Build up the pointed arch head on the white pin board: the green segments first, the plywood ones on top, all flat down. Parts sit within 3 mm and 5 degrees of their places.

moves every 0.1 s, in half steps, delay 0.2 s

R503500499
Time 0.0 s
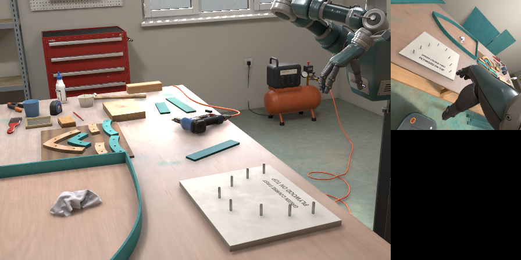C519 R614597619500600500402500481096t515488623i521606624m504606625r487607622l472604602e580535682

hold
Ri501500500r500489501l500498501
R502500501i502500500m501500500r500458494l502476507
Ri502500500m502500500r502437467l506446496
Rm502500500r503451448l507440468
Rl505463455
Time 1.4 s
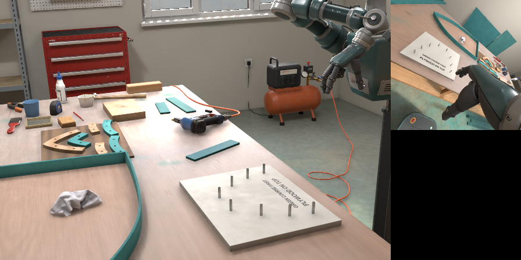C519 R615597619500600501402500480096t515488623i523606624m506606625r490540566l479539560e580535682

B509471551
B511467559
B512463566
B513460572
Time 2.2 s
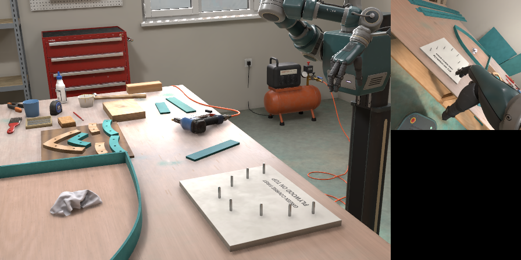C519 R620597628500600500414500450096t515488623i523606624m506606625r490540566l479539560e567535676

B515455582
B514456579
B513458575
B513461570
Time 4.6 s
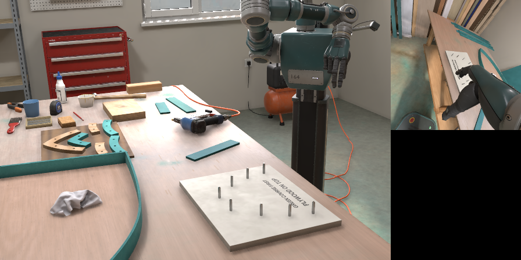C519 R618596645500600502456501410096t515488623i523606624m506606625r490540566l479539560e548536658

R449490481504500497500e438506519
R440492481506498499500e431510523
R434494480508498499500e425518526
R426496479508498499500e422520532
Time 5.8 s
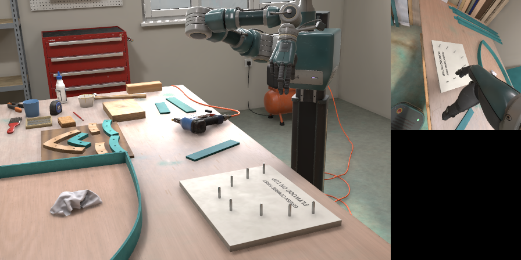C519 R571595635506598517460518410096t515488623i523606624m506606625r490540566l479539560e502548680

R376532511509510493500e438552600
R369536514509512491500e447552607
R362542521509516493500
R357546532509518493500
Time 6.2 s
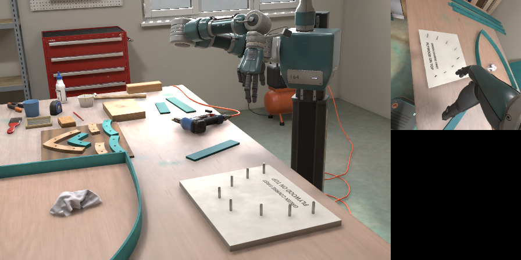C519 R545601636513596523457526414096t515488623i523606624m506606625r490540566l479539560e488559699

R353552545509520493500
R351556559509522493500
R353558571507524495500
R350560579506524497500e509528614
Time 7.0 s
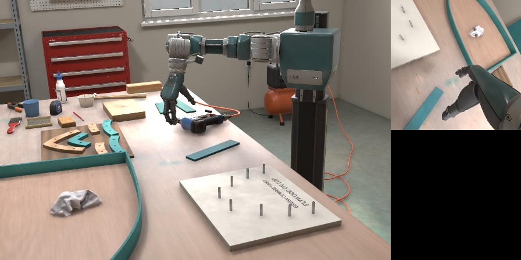C519 R480624660530592524436539434096t515488623i523606624m506606625r490540566l479539560e482577747

R304540645493532531500
R319530655497528535500e537510569
R342522661501524536500
R369516662505520534500
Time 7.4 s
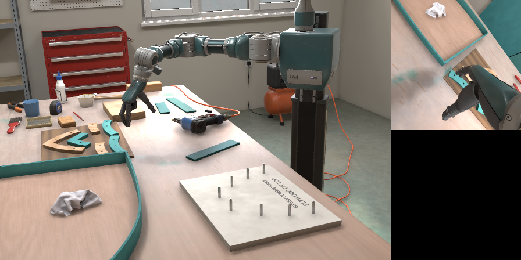C519 R438635688520597513417524449096t515488623i523606624m506606625r490540566l479539560e489581767

R392510658509518531500
R416506650510516529500
R436504637512512525500
R451500619511510519500
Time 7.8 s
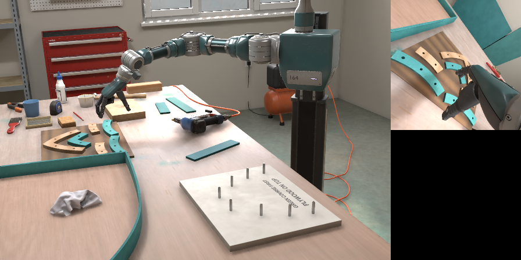C519 R410639722500599516408506462096t515488623i523606624m506606625r490540566l479539560e496581778

R464498596510508515500
R477500576510506513500
R489500550507504509500
R496498527
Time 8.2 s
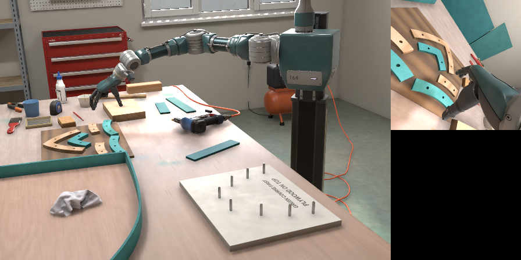C519 R399639747489597524405497469096t515488623i523606624m506606625r490540566l479539560e500580784

hold
hold
hold
hold
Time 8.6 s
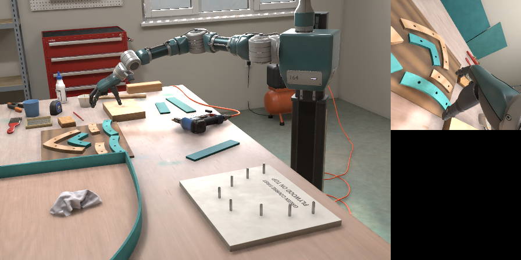C519 R398639752487596526405495470096t515488623i523606624m506606625r490540566l479539560e502579785

hold
R504496497
R504494499
R504494499
hold
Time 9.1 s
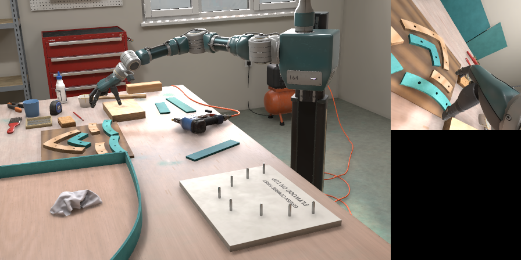C519 R398639752487596526405495470096t515488623i523606624m506606625r490540566l479539560e501579785

hold
hold
E489499
E465497
E432494
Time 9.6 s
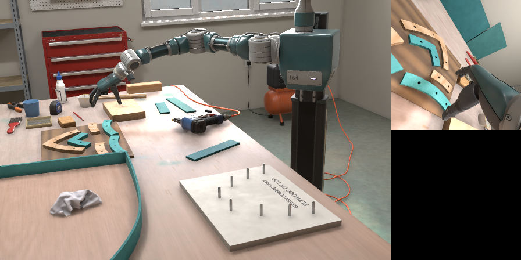C519 R398639752487596526405495470096t515488623i523606624m506606625r490540566l479539560e502579785

E399492
E373490
E359488
E359488
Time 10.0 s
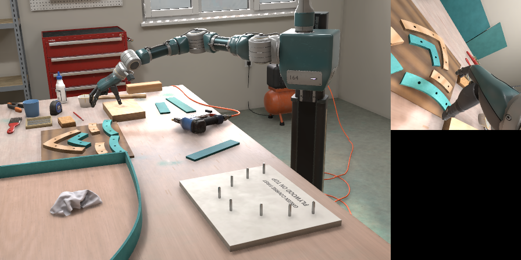C519 R398639752487596526405495470096t515488623i523606624m506606625r490540566l479539560e502579785

E373489
E400492
E436495
hold
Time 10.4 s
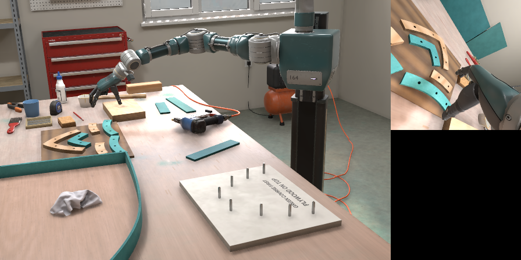C519 R398639752487596526405495470096t515488623i523606624m506606625r490540566l479539560e502579785

hold
hold
hold
hold
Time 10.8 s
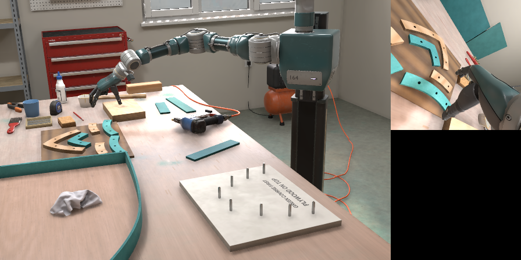C519 R398639752487596526405495470096t515488623i523606624m506606625r490540566l479539560e502579785

hold
R503524499t500501500i500495501m500498500
R501550498t500507501i500490501m500493500
R498574499502500501500t500512501i500486501m500488500
R498582499t500514501i501488500m500488500
R498574499t500512500i501489500m500488500
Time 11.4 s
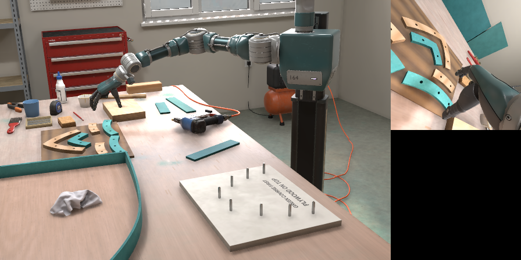C519 R398644752487596526405495470096t515490623i523600625m506603625r490540566l479539560e501579784

R501552498t500512500i500489500m500488500
R503526499t500512500i500495500m500488500
Rt500505500i500495500m500495500
R504500500t500504500i500497500m500495500
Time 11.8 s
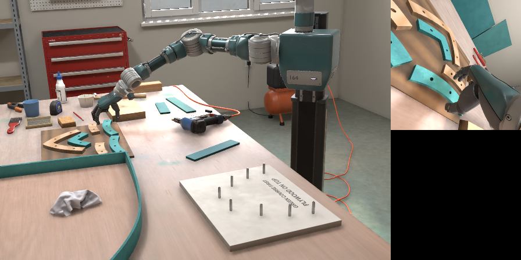C519 R397658752487595527405495470067t515505624i524586626m506589625r490540566l479539560e497580779

Ri500498500m500498500
Rt501512499i499494500m500493499r500501498l500500498
R503500499t500501500i500499500m500499500r500501500l500500499
R503512499
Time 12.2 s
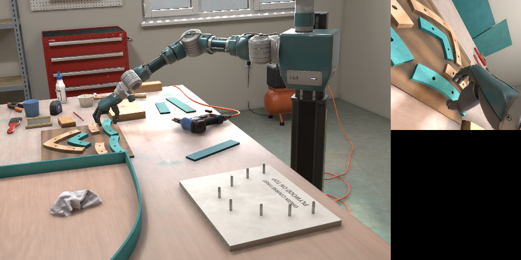C519 R397661752486595527405495470050t515514624i524579626m506580625r490540566l479539560e496580779

R503526499r500500501l500500501
R503530499501498503500
R502528501
R503516499500500500500
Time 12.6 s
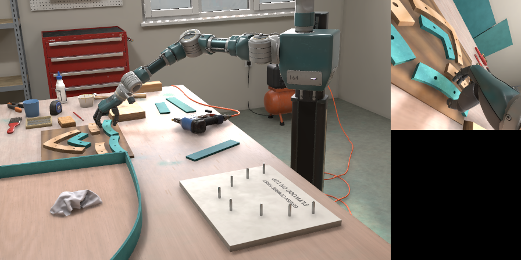C519 R397662752486595527405495470047t515516624i524578626m506578625r490541566l478539559e495581778

R504512502
hold
Rt503500501
R503510503t503503500i500497500m500497500
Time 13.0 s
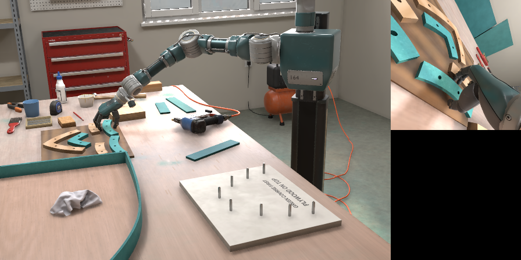C519 R396666751486595527405494470048t513515624i524578626m506578625r490541566l478539560e494581776

R503504503t503505500i500495500m500495500
R503498503t502505500m500495500
R501496503i500495500m500495500
Rt501505500i500494500m500495500
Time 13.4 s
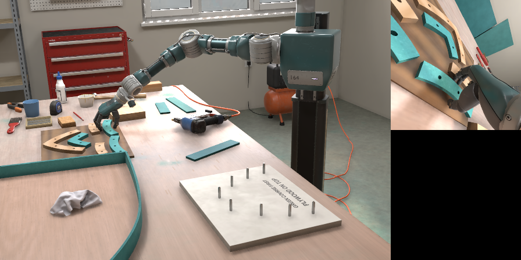C519 R397666751486595527405495470046t513516624i524578626m506576625r490541566l478539560e494581776

R504496500t501504500i500494500m500495500
Rt501504500i500494500m500495500
Rt500499500i500494500m500500499
Rt501505499i500497499m500497499
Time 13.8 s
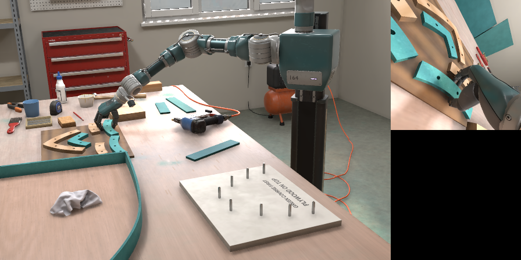C519 R396666752486595527405495470035t514521624i524572626m506571626r490541566l478539560e495581777

R504500500t501517496i499493498m500493497r500500497l501500498
Rt502527493i499490497m500488496
R505500498t502528492i498488496m500488495r500500497l501501497
Ri498486496m499486495r500500497
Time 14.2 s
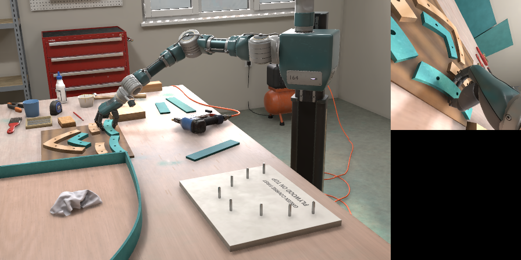C519 R396666752486595527405495470032t515521624i524568625m506568625r490541566l478539559e495581777

Rt503527492l501500498
Rr500500497l500500498
R503484499r500500497l500500498
R503458499
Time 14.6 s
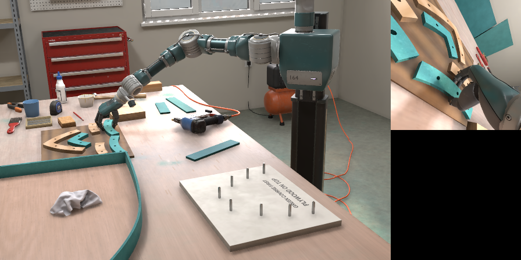C519 R397666752486595527405495470030t514523624i523568625m506568625r490541561l479540556e495581777

R513436490500502500500r500501497l500501498e518498525
R531424472500506500500e523500529
R549438449500510500500
R565468429500514500500r499501498l500501498
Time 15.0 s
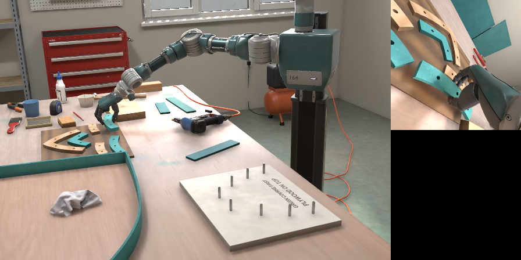C519 R398657750486595527405495471030t515522624i523568625m506568625r491541558l479541553e497580780

R573492420500518500500
R577500417500520500500
R577500417500518500500
R577500417501518498500
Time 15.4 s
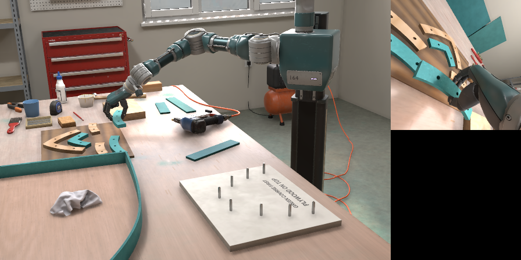C519 R412650736489595529402494482030t515522624i523568625m506568625r490542556l478542551e500580784

R578500419499518497500
R576500419499518497500
R576500419501520498500
R576500419501520498500t501528492m500488496r500501500
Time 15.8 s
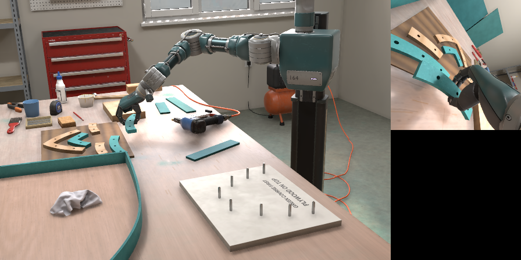C519 R428650719493595530400494495030t515522624i523568625m506568625r490542556l478542551e496580779

R576500419500518500500
R576498419500518500500
R578500419501518498500
R578500419501518498500
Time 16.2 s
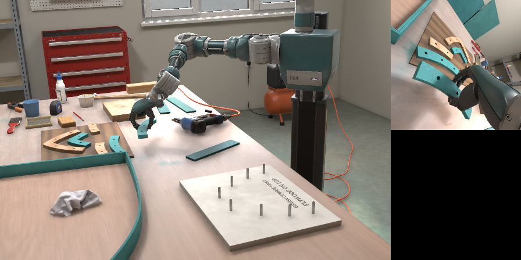C519 R444651702497595530401494509030t514523624i523568625m506568625r490543556l478542551e489582767

R575498420501518498500e470508408
R575498420500520500500e476506404
R575498420500520500500e481504402
R577500421501518498500
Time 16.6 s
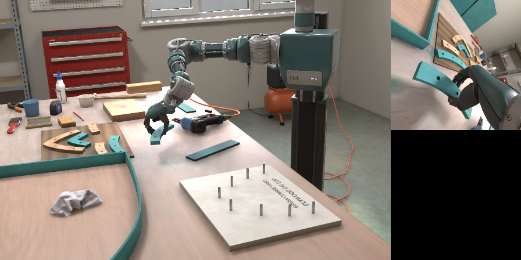C519 R460650685501595531403494522030t514523624i523568625m506568625r490543556l478542551e482585749

R575498420499518497500e496508399
R578500419498518499500e502494393
R577500421500520500500e509476387
R577498421500520500500e517470384
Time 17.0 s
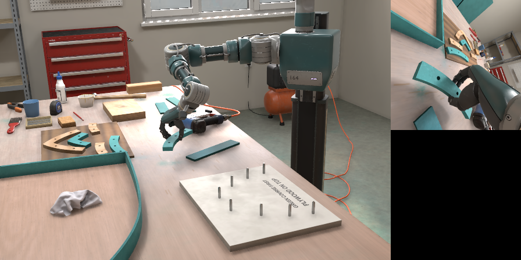C519 R475651670505595530406495534030t514523624i523568625m506568625r490543556l478542551e480587727

R575498420500518500500e525478391
R575498420498518499500
R575498420499518497500
R577500421501518498500
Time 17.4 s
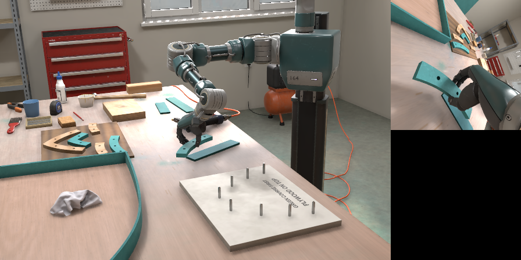C519 R491651653509595529411494546030t514523624i523568625m506568625r490543556l478542551e483582703

R577500421500518500500
R575498420500520500500
R575498422498520499500i499487497m500486495
R575498420498518499500
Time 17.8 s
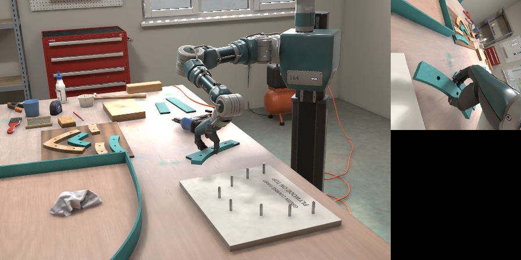C519 R507651636513595528418494558030t514523624i523568625m506568625r490543556l478542551e493582682

R575498420498518499500
R573498422499518502500
R565498431499516502500
R551498447497512501500
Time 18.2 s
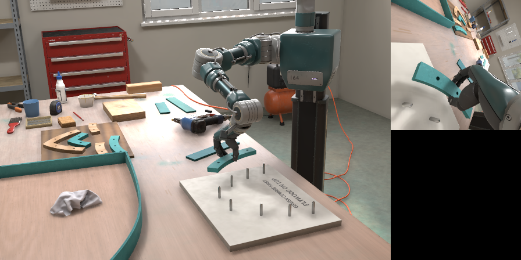C519 R525651617518595526429495570030t514523624i524567626m507568625r490543556l478542551e508582664

R532498470498508499500t503527491
R515498489
hold
hold
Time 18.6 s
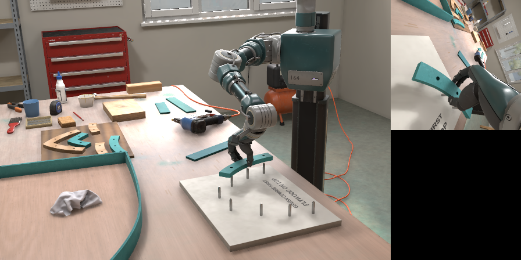C519 R535651607520595524434495575030t514523624i524567626m507568625r490543556l478542551e522583654

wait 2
Re514468493
R501500503
hold
R501500503
hold
Rt504527492i498487496
R502500501e509492495
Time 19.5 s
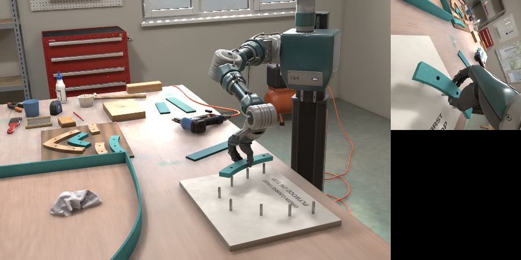C519 R535651607520595524434495575030t514523624i524568626m507568625r490543556l478542551e523583654

R503510499501500503500e517500490
R501522496503500503500e525514486
R503532497e525522486
R503534499
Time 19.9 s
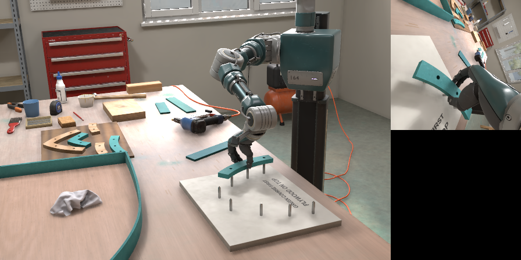C519 R535652607519595524434494575030t516522624i524568626m507568625r490543556l478542551e524582653

R503542503
R501542503
R501526503
R501508503
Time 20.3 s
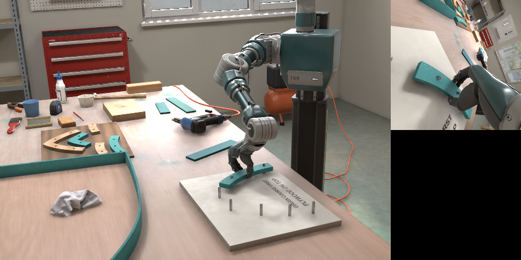C519 R535661607519595525434493575030t515522624i524567626m507568625r490543556l478542551e527587652

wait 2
Rt502521494i499491497m499490496
Rt501507499i500497499m500496499
Rt500499500i500501500m500501500
Rt500499500i500501500m500501500
Rt500499500i500502500m500502500
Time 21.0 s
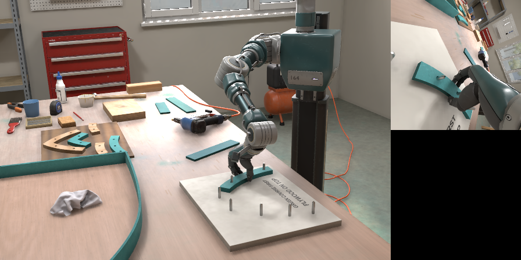C519 R535663607519595525434493575032t515521624i524568625m507569625r490543556l478542551e528589651

Rt500498500i500502500m500502500
Rt501495500i500507500m500506500r500499501l500499501
Rt501494500m500506500r500497503
Rr500498506l501498505
Rr500499504l501499504
Rr500500503
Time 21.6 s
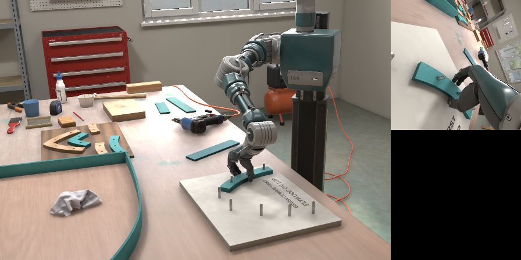C519 R535663607519595525434493575042t514518624i524575625m507575625r490541557l478541552e528589651

Rr500500502l500500502
Rt502498501r500500502
Rr500500502l500500502
Rr500500502l500500502
R504496501t502495500i499503500m499503500r500500502
R504472501t502492500i499505500m499505500r500500502
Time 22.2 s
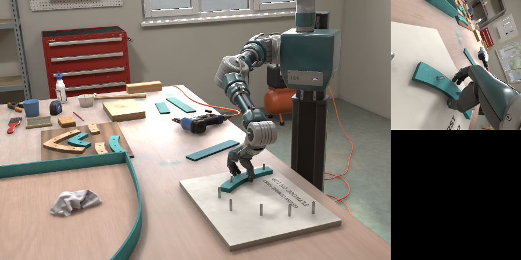C519 R535663607519595525434493575045t515516625i524576625m507576625r490540564l478540557e528589651

R499446504t501494500m500504500l501500501
R480430518497494501500t499500500
R459434537495486502500e434440540
R434458555490480503500t499503500e422430555
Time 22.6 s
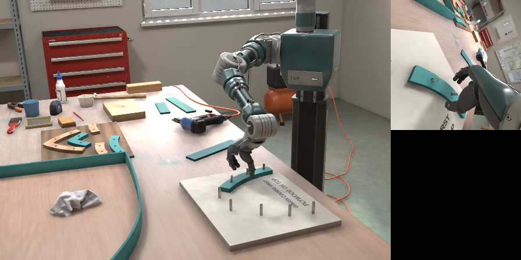C519 R534656607519595525434493575056t516509625i523581625m506581625r490540566l479540559e526585652

R421484567488478502500e422434565
R415498571488476502500e422450576
R416500570488474504500e422468585
R416500570486474503500e424482592
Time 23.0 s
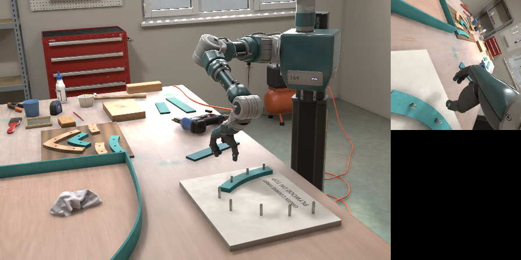C519 R519649618513597520424497565054t515512625i523581625m507581625r490540566l479540559e510571663

R415500571486476503500
R415500571488476504500
R416500570488474504500
R418500568488474504500
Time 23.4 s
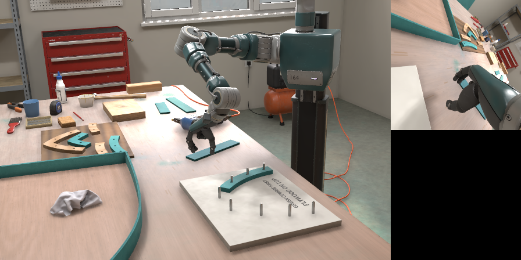C519 R499649633508599512413502550054t515512625i523581625m507581625r490540566l479540559e494566683

R416500570485476505500e454532630
R414500569485476505500e461546644
R412502572487476506500e476546645
R414500569487474506500
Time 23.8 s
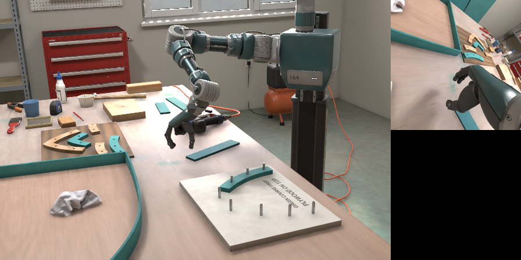C519 R483649645505600504406503534054t515512625i523581625m507581625r490540566l479540559e483567709

R414498569485474505500
R414498569485474505500
R413500571485476505500
R413500571485476505500
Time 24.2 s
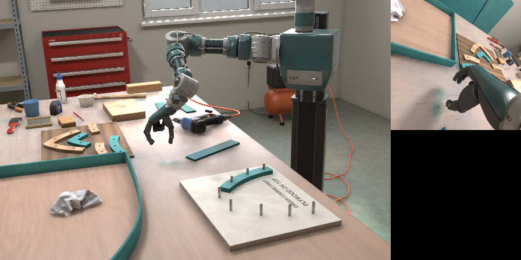C519 R460649661502600494401503514054t515512625i523581625m507581625r490540566l479540559e480576738

R413500571487476506500
R411500570487476506500
R411500570485474505500
R411500570486474503500
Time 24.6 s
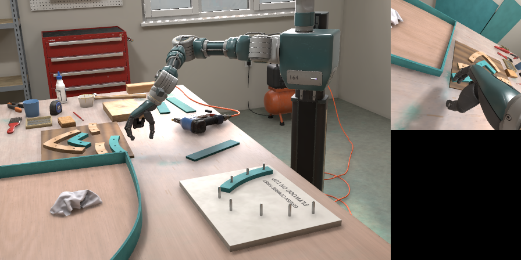C519 R441650675502599484400501495054t515512625i523581625m507581625r490540566l479540559e487583762

R413504571486476503500
R418516564487478506500
R427530559489480506500e502504501
R455542538493488506500
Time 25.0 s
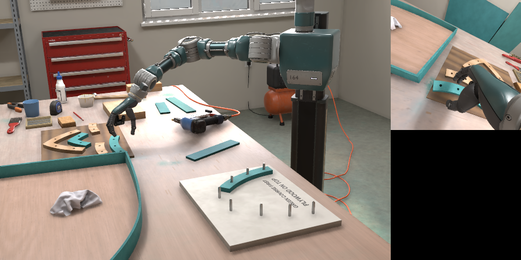C519 R424650688504597476402499479054t515512625i523581625m507581625r490540566l479540559e493586774

R481544516497494503500
R499530502
hold
hold
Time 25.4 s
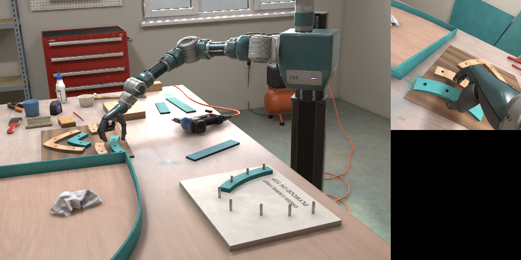C519 R413659696505595471405495469054t515512625i523581625m507581625r490540566l479540559e492587773

hold
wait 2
R507498499
hold
hold
